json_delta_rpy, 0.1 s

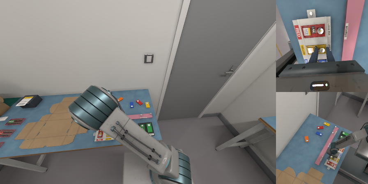R 353 355 29, 0 0 -100, 100 5 0, 26. Base. Camera 6 146 734, 73 -4 -68, -5 -100 0

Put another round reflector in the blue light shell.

{"arm": {"position": {"x": 0.4, "y": -0.9, "z": 6.4}, "grip": 0.29}}
